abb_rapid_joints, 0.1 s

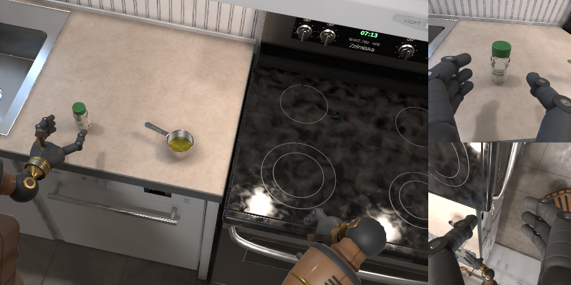R joints 61 -11 44 18 -101 134, 725 -19 204, -1 41 -91, -50 -79 -35, 63, tips 0 -41 145, 23 39 146, 0 39 146, -23 39 146. L joints -51 66 109 -47 -60 -140, 388 635 94, 75 62 -24, 64 -77 1, 79, tips 0 49 146, 23 -47 147, 0 -47 147, -23 -47 147. Torso joints 906. Camera 231 -220 1306, 34 42 -84, 83 -55 7
T_ROB_R: MoveAbsJ [60.7,-11.4,43.8,18.4,-100.6,134.0], vmax, fine, tool0;
T_ROB_R: g_MoveTo 63.0;
T_ROB_R: Set_thumb [0.0,-41.3,144.8];
T_ROB_R: Set_index [23.0,39.4,146.3];
T_ROB_R: Set_middle [0.0,39.4,146.3];
T_ROB_R: Set_ring [-23.0,39.4,146.3];
T_ROB_L: MoveAbsJ [-50.8,66.1,109.0,-47.3,-60.5,-140.5], vmax, fine, tool0;
T_ROB_L: g_MoveTo 78.7;
T_ROB_L: Set_thumb [0.0,49.1,145.5];
T_ROB_L: Set_index [23.0,-47.3,146.9];
T_ROB_L: Set_middle [0.0,-47.3,146.9];
T_ROB_L: Set_ring [-23.0,-47.3,146.9];
Set_torso [906.4];

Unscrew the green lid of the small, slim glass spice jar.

T_ROB_R: MoveAbsJ [60.6,-11.3,44.0,18.4,-100.7,133.9], vmax, fine, tool0;
T_ROB_R: Set_thumb [0.0,-40.7,145.3];
T_ROB_R: Set_index [23.0,39.8,146.4];
T_ROB_R: Set_middle [0.0,39.8,146.4];
T_ROB_R: Set_ring [-23.0,39.8,146.4];
T_ROB_L: MoveAbsJ [-49.9,65.4,108.5,-47.6,-59.5,-141.0], vmax, fine, tool0;
T_ROB_L: g_MoveTo 69.1;
T_ROB_L: Set_thumb [0.0,41.6,145.5];
T_ROB_L: Set_index [23.0,-40.3,146.9];
T_ROB_L: Set_middle [0.0,-40.3,146.9];
T_ROB_L: Set_ring [-23.0,-40.3,146.9];
